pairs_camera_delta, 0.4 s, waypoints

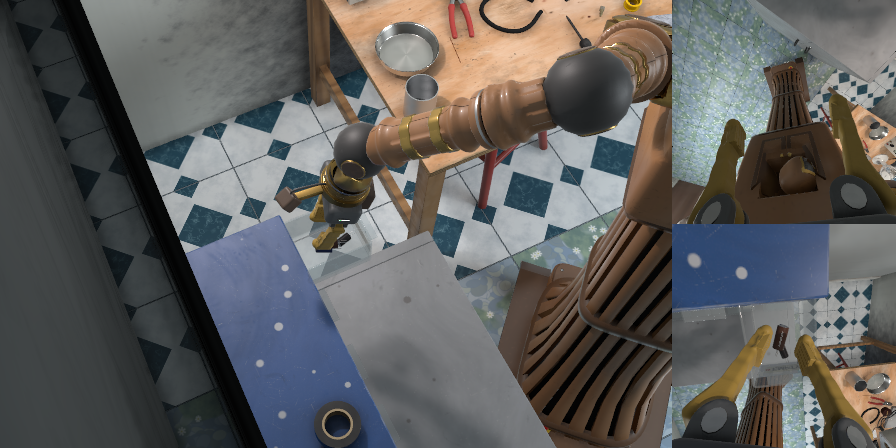R -20 5 1267, -25 48 84, -10 -88 46, 29. L 488 77 1001, 1 47 88, -94 -29 17, 100. Camera 1430, 0 -47 -88

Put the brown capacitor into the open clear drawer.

R: position x=+30 y=-53 z=-70 rotation rx=+1.1 ry=-1.3 rz=-7.6 grip=+50 | L: position x=+0 y=+0 z=+0 rotation rx=+0.0 ry=-0.1 rz=+0.1
